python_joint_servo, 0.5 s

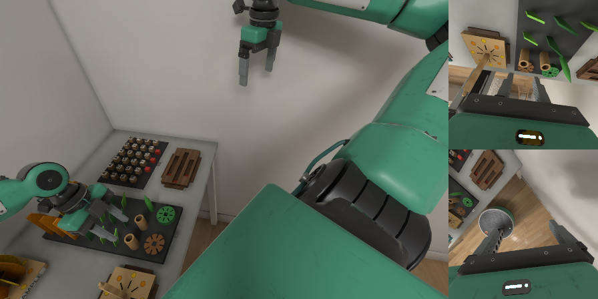R joints 15 111 -1 110 114 -96 18, 410 -527 403, 0 0 -100, 0 -100 0, 110. L joints 89 18 -104 96 113 -70 101, 471 -40 130, -38 -22 -90, 51 -86 -1, 42. Torso joints 689. Base. Camera 110 -62 655, 47 -52 -71, -74 -67 0
right.servo_j([0.265, 1.935, -0.021, 1.923, 1.992, -1.680, 0.323])
right.gripper.move(0.110)
left.servo_j([1.545, 0.316, -1.807, 1.679, 1.979, -1.213, 1.765])
left.gripper.move(0.042)
torso.move(0.689)
base.move(0.000, 0.000, 0.000)

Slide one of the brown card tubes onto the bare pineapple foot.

right.servo_j([0.263, 1.936, -0.018, 1.921, 1.994, -1.681, 0.322])
left.servo_j([1.495, 0.314, -1.834, 1.676, 1.943, -1.158, 1.771])
torso.move(0.687)
base.move(0.000, 0.000, -0.001)
